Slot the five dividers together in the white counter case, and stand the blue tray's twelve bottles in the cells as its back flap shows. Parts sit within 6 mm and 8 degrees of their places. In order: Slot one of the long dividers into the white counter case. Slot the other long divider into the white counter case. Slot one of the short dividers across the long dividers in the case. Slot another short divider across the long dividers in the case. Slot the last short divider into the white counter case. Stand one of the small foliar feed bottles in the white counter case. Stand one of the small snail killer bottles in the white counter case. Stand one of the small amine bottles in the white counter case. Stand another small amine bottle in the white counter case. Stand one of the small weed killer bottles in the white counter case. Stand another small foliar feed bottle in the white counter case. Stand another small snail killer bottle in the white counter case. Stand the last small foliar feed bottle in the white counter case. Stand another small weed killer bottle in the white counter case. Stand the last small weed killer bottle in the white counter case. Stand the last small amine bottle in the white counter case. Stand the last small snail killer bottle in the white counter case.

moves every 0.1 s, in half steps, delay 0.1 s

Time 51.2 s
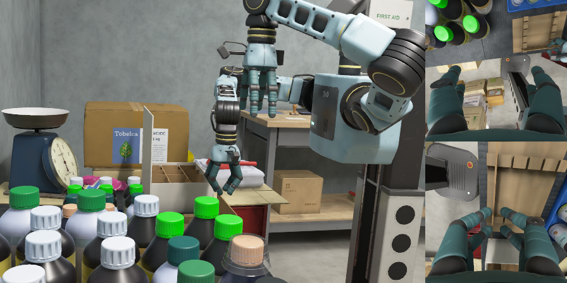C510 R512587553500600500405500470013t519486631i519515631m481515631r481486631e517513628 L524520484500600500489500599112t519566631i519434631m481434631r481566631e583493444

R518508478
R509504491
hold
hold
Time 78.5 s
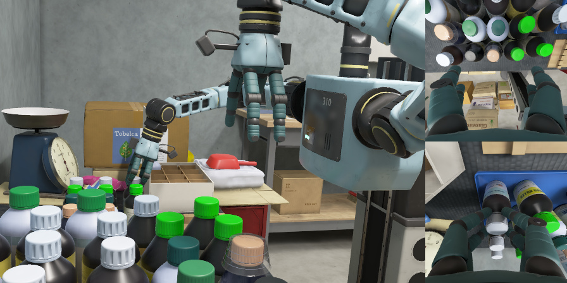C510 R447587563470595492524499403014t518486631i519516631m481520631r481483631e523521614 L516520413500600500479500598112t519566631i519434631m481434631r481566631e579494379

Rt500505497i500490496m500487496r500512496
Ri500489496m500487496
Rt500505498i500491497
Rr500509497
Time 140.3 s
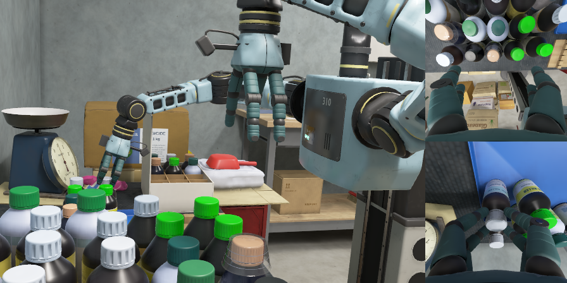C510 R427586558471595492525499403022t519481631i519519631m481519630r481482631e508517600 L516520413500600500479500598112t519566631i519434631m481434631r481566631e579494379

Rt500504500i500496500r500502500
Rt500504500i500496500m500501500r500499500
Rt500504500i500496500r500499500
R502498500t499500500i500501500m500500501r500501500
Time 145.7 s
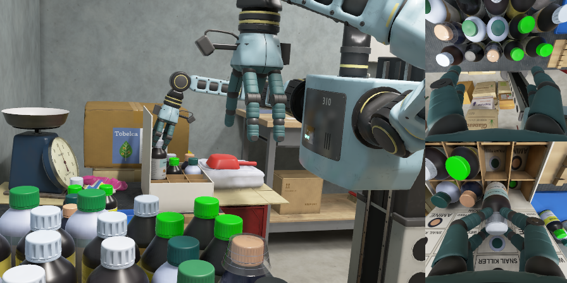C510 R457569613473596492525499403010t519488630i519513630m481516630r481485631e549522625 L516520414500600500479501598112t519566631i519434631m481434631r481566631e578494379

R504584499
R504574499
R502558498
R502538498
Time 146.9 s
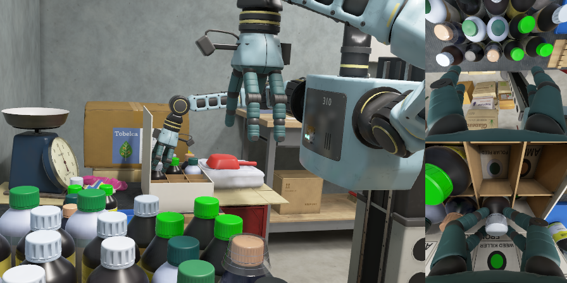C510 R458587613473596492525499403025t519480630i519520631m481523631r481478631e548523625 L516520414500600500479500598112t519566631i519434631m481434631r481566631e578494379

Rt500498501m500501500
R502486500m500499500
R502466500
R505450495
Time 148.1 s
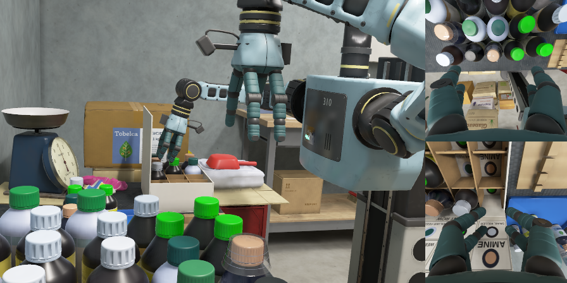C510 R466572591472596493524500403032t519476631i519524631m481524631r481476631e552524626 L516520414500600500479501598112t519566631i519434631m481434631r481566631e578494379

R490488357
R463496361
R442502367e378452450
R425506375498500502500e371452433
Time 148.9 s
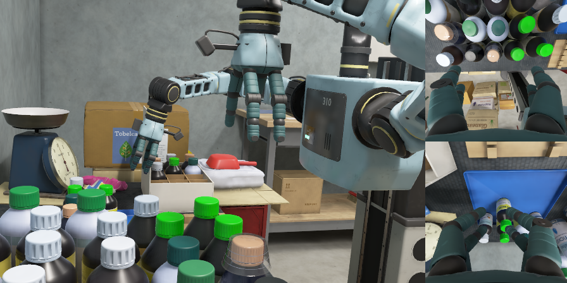C510 R450572549472596493524500403032t519476631i519524631m481524631r481476631e519512611 L516520413500600499479501598112t519566631i519434631m481434631r481566631e578494379

R402512389
R402512389
R402514389499500504500
R409516394
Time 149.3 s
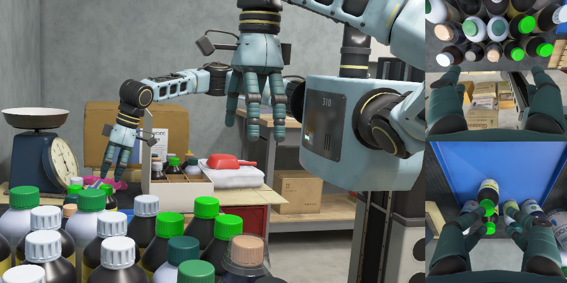C510 R434574531473596493524500403032t519476631i519524631m481524631r481476631e504510592 L516520413500600500479501598112t519566631i519434631m481434631r481566631e579494379

R418516406e454520367
R433514425497500504500
R452512446
R471508467
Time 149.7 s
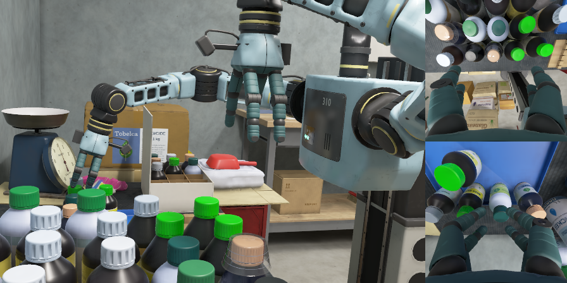C510 R420576516472596493524500403032t519476631i519524631m481524631r481476631e495513571 L516520413500600500479500598112t519566631i519434631m481434631r481566631e579494379

R486506484
hold
hold
hold
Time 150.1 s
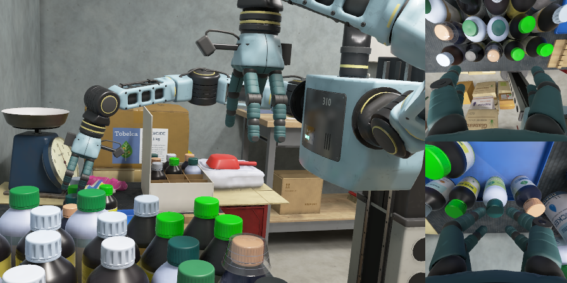C510 R418577513471595493524500403032t519476631i519524631m481524631r481476631e494515564 L516520413500600500479500598112t519566631i519434631m481434631r481566631e579494379

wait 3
R502498502
R502500502
R501512504500498502500
R501526504t500505500i500496500m500496500r500505500
R501542506
R501548504t500505500m500496500
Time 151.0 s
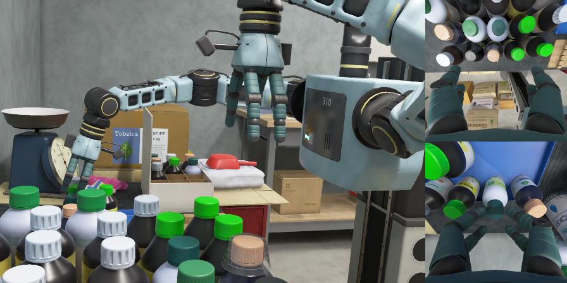C510 R417579513470595492525500403030t519477631i519523631m481523631r481477631e494516565 L516520413500600500479500598112t519566631i519434631m481434631r481566631e579494379

R502542502t500505500i500496501m500496500r500505500
R504532503t500505500m500496500r500505500
Rt499500500i500496500m500496500
R504508503t500498500i500495500m500496500r500505500
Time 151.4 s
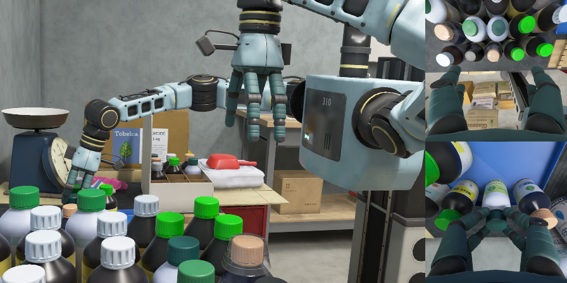C510 R417586514470595492525500403020t519483631i519519631m481519631r481483631e494519564 L516520413500600500479500598112t519566631i519434631m481434631r481566631e579494379

Ri500494500m500501500r500499500
Rt500501500i500499500m500499500r500501500
Rt500506498i500494497m500494498r500507497
Rt500510497i500489495m500487496r500514495
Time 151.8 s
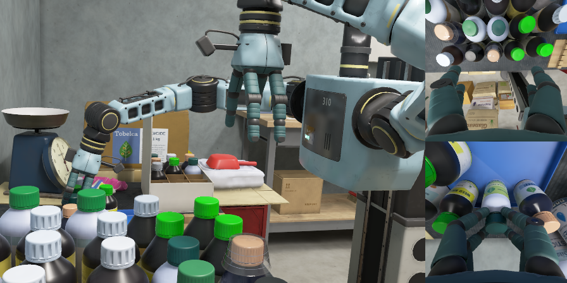C510 R417587514470595492525500403017t519482631i519515632m481517631r481483631e494520564 L516520413500600500479500598112t519566631i519434631m481434631r481566631e579494379

Rt500511496i500485493m500484494r500517493
Ri500485493
hold
Ri500485494
hold
R502498502500500502500
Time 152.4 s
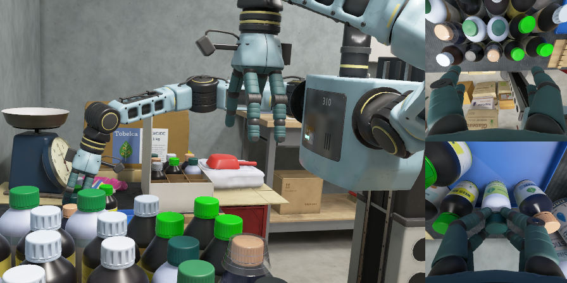C510 R417587514470595492525500403013t519486630i519514630m481514630r481486631e494520564 L516520413500600500479500598112t519566631i519434631m481434631r481566631e579494379

R501500504
hold
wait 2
R502478502
R502454502
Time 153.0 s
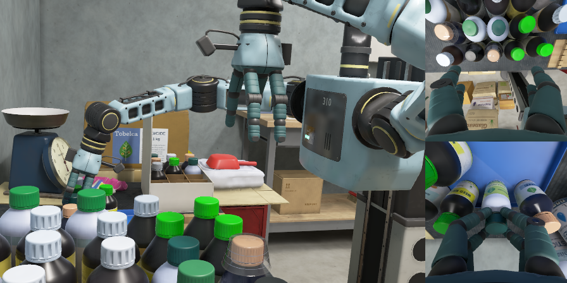C510 R417587514470595492525500403013t519486630i519514630m481514630r481486631e494520565 L516520413500600500479500598112t519566631i519434631m481434631r481566631e579494379

R510420502e502460512
R524398504e508442526
R553388510e514436551
R580394521e523438572
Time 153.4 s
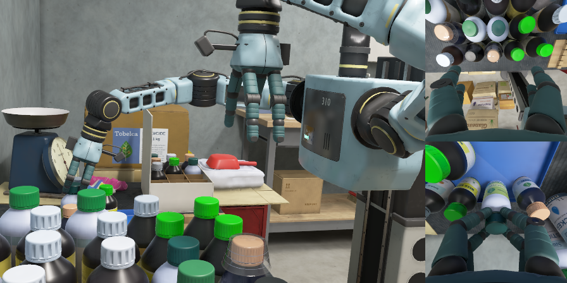C510 R418578514470595492525500403012t519486630i519514630m481514630r481486631e494515567 L516520413501600500479500598112t519566631i519434631m481434631r481566631e579494379

R602410536e534450594
R613426552e544458604
R614444571e553472610
R612456587e563486613
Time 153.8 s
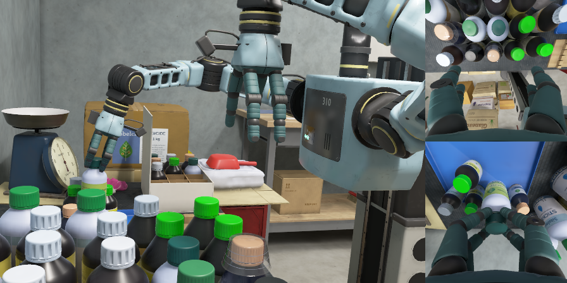C510 R432562519469595492525500403012t519486630i519514630m481514630r481486631e499505582 L516520413501600500479500598112t519566631i519434631m481434631r481566631e579494379

R603470601e571502613
R596478612501500496500e580514610
R584486621e587526603
R577490626e596532596
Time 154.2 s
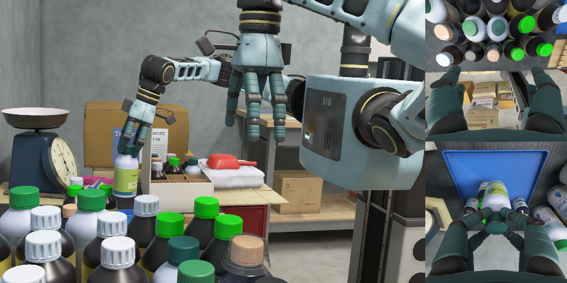C510 R449557534469595492525500403012t519486630i519514630m481514630r481486631e511504601 L516520413501600500479500598112t519566631i519434631m481434631r481566631e579494379

R570496631
R566498632
R562502635
R555502636503500496500
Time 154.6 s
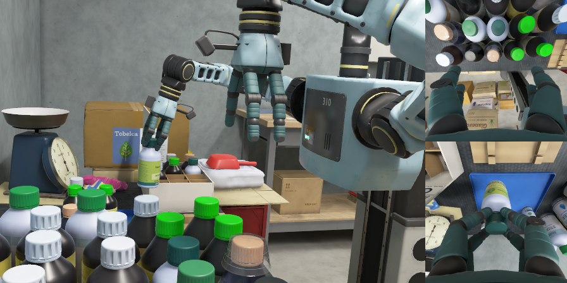C510 R461556555469595492525500403012t519486630i519514630m481514630r481486631e528511617 L516520413501600500479500598112t519566631i519434631m481434631r481566631e579494379

R549506639
R544506641
R538508642
R534508643
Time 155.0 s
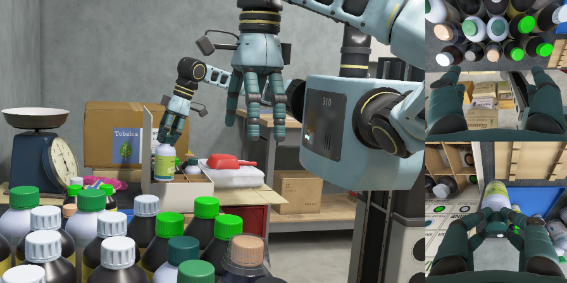C510 R469556577470595492525500403012t519486630i519514630m481514630r481486631e546521625 L516520414500600500479500598112t519566631i519434631m481434631r481566631e578494379

R530510644503502496500e572542505
R524510644e559534501
R517512632e541528498
R512512615
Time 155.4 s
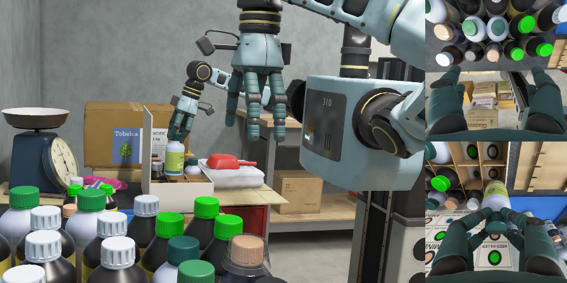C510 R473558600471596492525500403012t519486630i519514630m481514630r481486631e559528626 L516520414500600500479500598112t519566631i519434631m481434631r481566631e578494379

R509510586
R507508560
R505504533
hold
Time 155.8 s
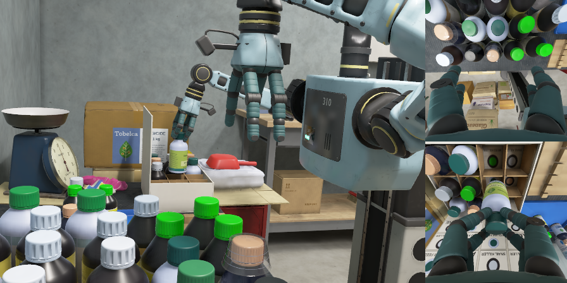C510 R475560616472596492525500403012t519486630i519514630m481514630r481486631e563531626 L516520414500600500479501598112t519566631i519434631m481434631r481566631e578494379

R504498503
hold
hold
hold
hold
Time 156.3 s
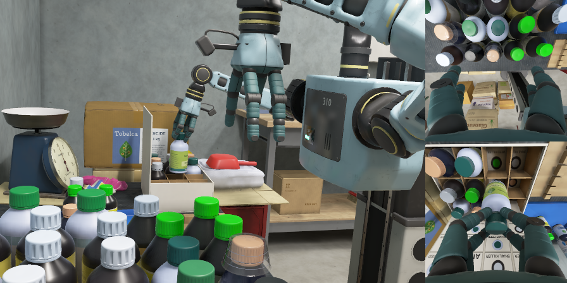C510 R475561618472596493524500403012t519486630i519514630m481514630r481486631e563531626 L516520414500600500479501598112t519566631i519434631m481434631r481566631e578494379

hold
hold
R503496496
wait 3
R499506496t499507497i501486494m501486493r501515493
R493516493498500498500
R493528493
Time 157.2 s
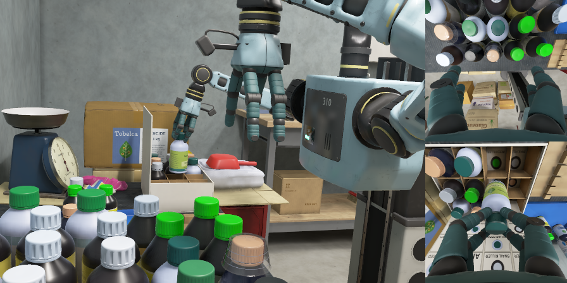C510 R475561618472596493524500403012t519486630i519514630m481514630r481486631e563531626 L516520414500600500479501598112t519566631i519434631m481434631r481566631e578494379

R497538495
R502554498
R504568499e512512498
R504580499e511512498
